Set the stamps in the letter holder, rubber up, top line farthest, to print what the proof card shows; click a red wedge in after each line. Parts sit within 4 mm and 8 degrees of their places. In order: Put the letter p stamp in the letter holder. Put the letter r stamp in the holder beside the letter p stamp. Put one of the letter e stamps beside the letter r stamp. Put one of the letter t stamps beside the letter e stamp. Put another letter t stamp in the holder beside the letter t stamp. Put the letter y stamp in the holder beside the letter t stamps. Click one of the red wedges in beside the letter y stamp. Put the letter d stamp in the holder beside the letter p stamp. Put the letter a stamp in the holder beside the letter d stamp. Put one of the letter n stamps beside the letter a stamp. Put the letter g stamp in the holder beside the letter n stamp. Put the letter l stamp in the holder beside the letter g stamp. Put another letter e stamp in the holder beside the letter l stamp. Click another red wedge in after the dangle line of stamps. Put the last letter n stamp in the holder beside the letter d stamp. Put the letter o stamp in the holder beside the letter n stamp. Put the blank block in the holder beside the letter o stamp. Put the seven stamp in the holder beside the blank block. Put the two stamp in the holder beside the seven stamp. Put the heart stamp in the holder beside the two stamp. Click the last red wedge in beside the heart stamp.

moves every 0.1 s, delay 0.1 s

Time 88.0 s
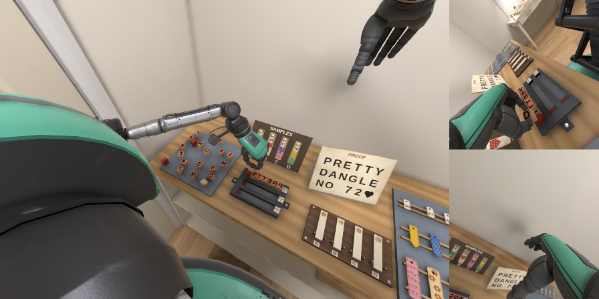C548 R572539345500600499561500580096t515488623i521606624m504606625r487607622l472604602e594508249 L525624344506599510427498568009t515471624i515437625m506455563r489457556l478458551e432567322 E537546

L515500476505544504500
L515500475505544505500
L516500475505544505500e543498507
L516501475505542505500
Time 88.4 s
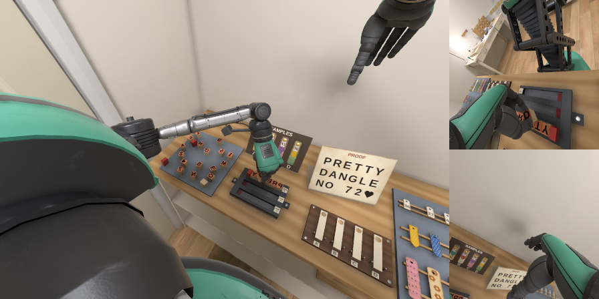C548 R572539345500600499561500580096t515488623i521606624m504606625r487607622l472604602e594508249 L531624333507599512485489598009t515471624i515437625m506455563r489457556l478458551e450570326 E537546

L515504478505538505500t500486496
L514508480504532504500
L512511485502521503500
L508512491501512502500
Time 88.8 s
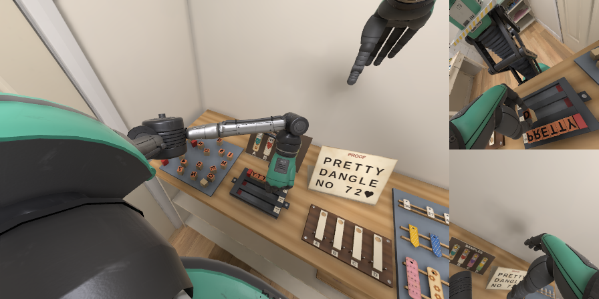C548 R572539345500600499561500580096t515488623i521606624m504606625r487607622l472604602e594508249 L538626323509599514545483588009t514470624i515437625m506455563r489457556l478458551e468570326 E537546

L505511495501505500500
L503508498
L501505498
L500502499
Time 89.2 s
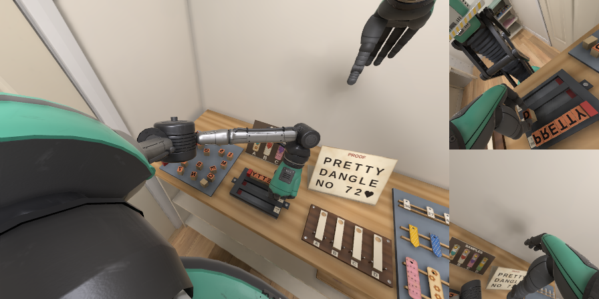C548 R572539345500600499561500580096t515488623i521606624m504606625r487607622l472604602e594508249 L540630321509598515551483584009t514470624i515437625m506455563r489457556l478458551e471571325 E537546

hold
hold
hold
L500496500498500500500
L500493501497499500500
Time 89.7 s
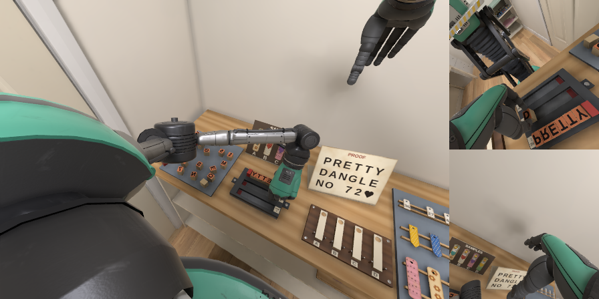C548 R572539345500600499561500580096t515488623i521606624m504606625r487607622l472604602e594508249 L540630321509599514551483585009t514470624i515437625m506455563r489457556l478458551e471571325 E537546

L500494501497499500500
L500498501498499501500
L500501500
hold
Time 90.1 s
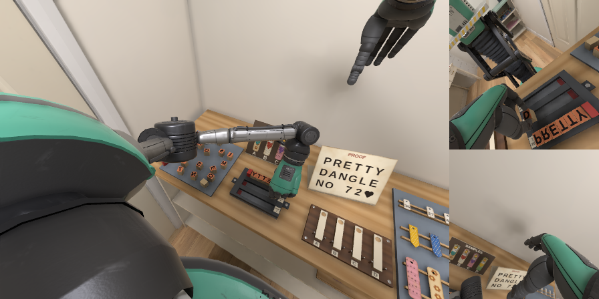C548 R572539345500600499561500580096t515488623i521606624m504606625r487607622l472604602e594508249 L541629321508599511550486586009t514470624i515437625m506455563r489457556l478458551e471570325 E537546

L500501500
hold
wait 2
L500500500500500499500
L501502500
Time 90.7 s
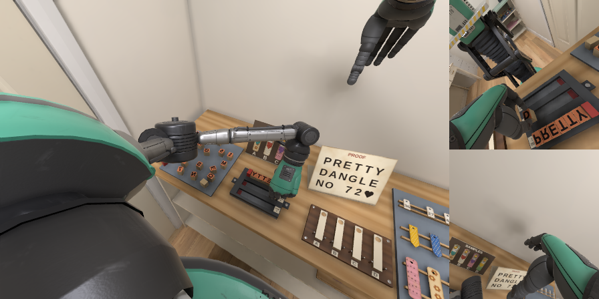C548 R572539345500600499561500580096t515488623i521606624m504606625r487607622l472604602e594508249 L541630321508599511550486586009t514470624i515437625m506455563r489457556l478458551e471571325 E537546

L501504500500499499500
L501505500
L500504500500500500500
L500503498499500501500
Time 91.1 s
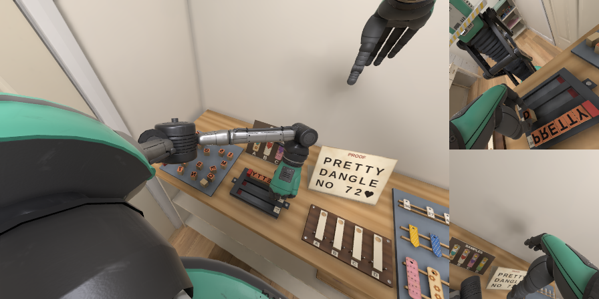C548 R572539345500600499561500580096t515488623i521606624m504606625r487607622l472604602e594508249 L541631321509599511549486586009t514470624i515437625m506455563r489457556l478458551e471571325 E537546

L501503498497500502500
L502503500494500503500
L504503502493500504500
L504504503492500505500
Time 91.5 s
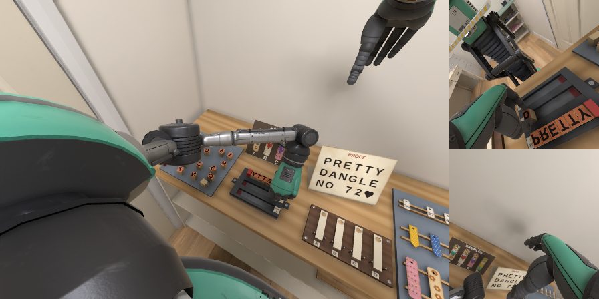C548 R572539345500600499561500580096t515488623i521606624m504606625r487607622l472604602e594508249 L541633321506600505549493587009t514471624i515437625m506455563r489457556l478458551e474572324 E537546

L503504502492500505500
L502503502
hold
L500500500500500500500
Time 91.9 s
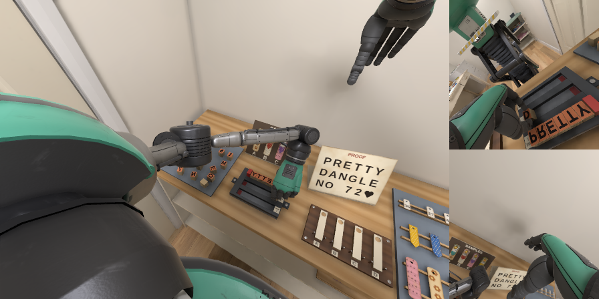C548 R572539345500600499561500580096t515488623i521606624m504606625r487607622l472604602e594508249 L542634321500600496549503587009t514470624i515437625m506455563r489457556l478458551e480571322 E537546

hold
Lt502489497i502511496
Lt501496499i501504499
L500501500t500501500i500499500
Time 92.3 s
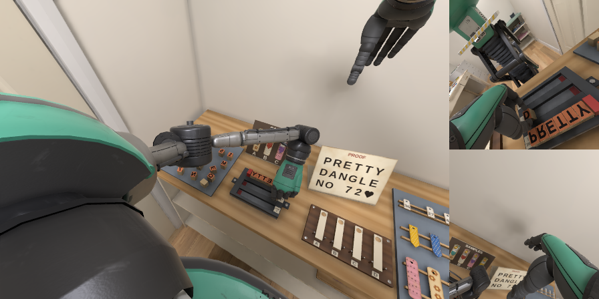C548 R572539345500600499561500580096t515488623i521606624m504606625r487607622l472604602e594508249 L542634321500600496549503587010t515471624i515436625m506455563r489457556l478458551e481571322 E537546

hold
Lt500502500i500499500
Lt500502500i500498500
L500499499t500505500i500494500m500500501r500501501l500500501
L499498499t500508500i500491500m500501506r500502504l501502503
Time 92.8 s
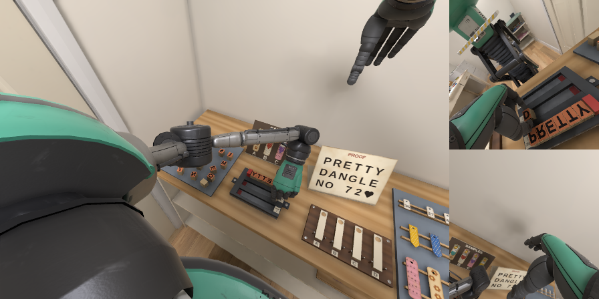C548 R572539345500600499561500580096t515488623i521606624m504606625r487607622l472604602e594508249 L542635321500600496549503587016t515474624i515432626m506455563r489457556l478458551e480571322 E537546

L499497499t500506500m500502507r500501503l501502506
L499496499t501505501m500501507r500501506l500501503
L499494499t501504501m500500505l501502503e498494505
L500488499t501503500m500499504r500500503l501501503
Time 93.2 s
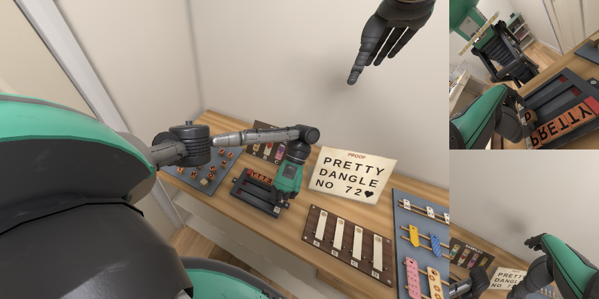C548 R572539345500600499561500580096t515488623i521606624m504606625r487607622l472604602e594508249 L542633321500600496549503587024t515480624i515425626m506457571r490459561l478460556e480571322 E537546

L500482500r500500502l501501503
L499480502500498500500t500499500r500500502
L498482506500496500500l500500501
L495488516500488500500r500501501
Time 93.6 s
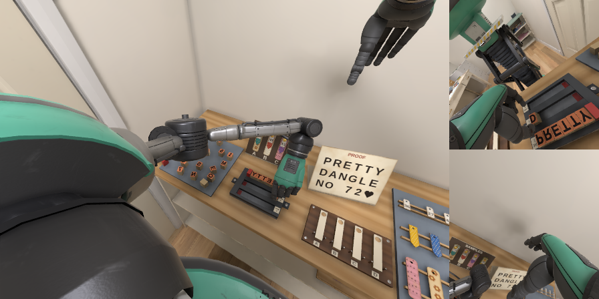C548 R572539345500600499561500580096t515488623i521606624m504606625r487607622l472604602e594508249 L542626322500600496547503588026t515481624i515425626m506456574r490459565l479461559e478568325 E537546

L491493527500478499500r500501501
L486498538500468499500
L482500546500460499500
L479500548500456498500
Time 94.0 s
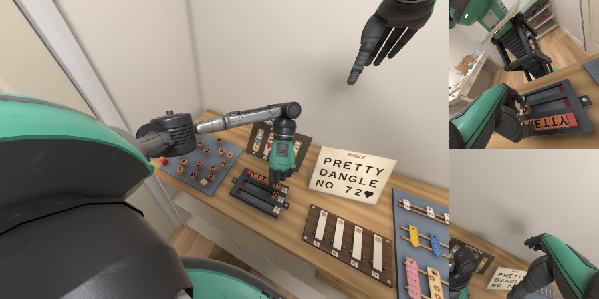C548 R572539345500600499561500580096t515488623i521606624m504606625r487607622l472604602e594508249 L538624335502600497512503599025t515481625i515425626m506456574r490460566l478461559e470567327 E537546

L476500547501454498500e453497504
L474499544502454498500e449495501
L473499541503454498500
L472499537503454498500
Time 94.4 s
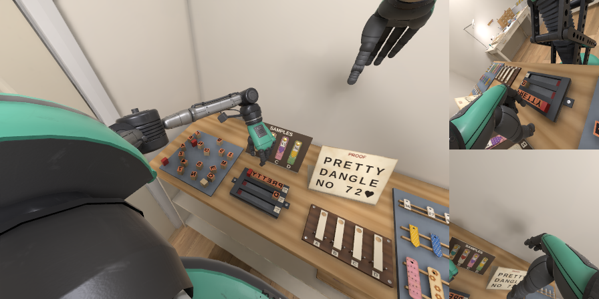C548 R572539345500600499561500580096t515488623i521606624m504606625r487607622l472604602e594508249 L527623355505600502447501585025t515481625i515425626m506456574r490460566l478461559e452566328 E537546

L470500534503454498500
L469500531504454499500
L467500528504455499500
L465500525504455500500
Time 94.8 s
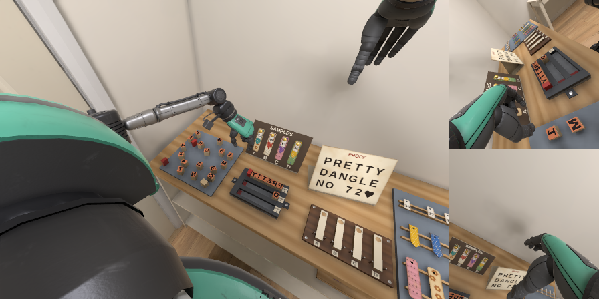C548 R572539345500600499561500580096t515488623i521606624m504606625r487607622l472604602e594508249 L514624370502600509405499532025t515481625i515425626m506456574r490460566l478461559e430563324 E537546

L464500522504454500500
L464500519503455500500
L463500516503456501500e476481488
L461500513503455501500e481489487
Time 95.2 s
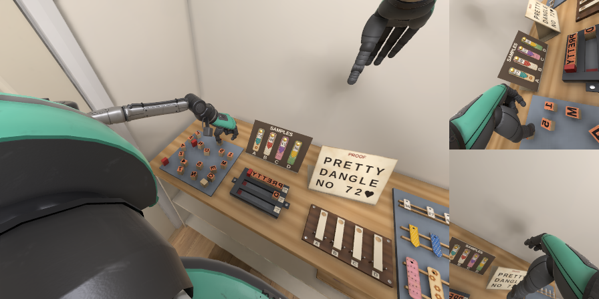C548 R572539345500600499561500580096t515488623i521606624m504606625r487607622l472604602e594508249 L498624379493599513406498466025t515481625i515425626m506456574r490460566l478461559e414553319 E537546

L459500512503454501500e485491489
L456500510503453502500
L453500508502453503500
L451500505501453503500
